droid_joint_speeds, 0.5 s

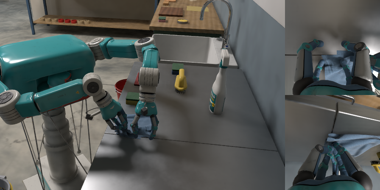R joints 93 18 -56 69 73 -76 -33, 571 88 30, 30 39 -87, -25 91 33, 0, tips 0 -3 120, 9 0 128, 0 6 124, -4 0 126. L joints 103 43 -85 64 -72 69 -48, 643 133 26, 23 -25 -94, -2 -97 26, 66, tips 0 38 123, 38 0 123, 0 -42 123, -41 0 123. Torso joints 296. Camera 1265 -362 653, -68 53 -50, 60 80 2

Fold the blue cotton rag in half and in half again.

[-0.01, 0.05, -0.03, 0.07, 0.01, 0.04, 0.04, 1.00, 0.000, 0.000, 0.000, 0.000, 0.000, 0.000, 0.000, 0.000, 0.000, 0.000, 0.000, 0.000, 0.04, -0.06, 0.02, -0.10, 0.02, 0.06, -0.03, 0.50, 0.000, 0.000, 0.000, 0.000, 0.000, 0.000, 0.000, 0.008, 0.001, 0.007, 0.000, 0.001, 0.000]
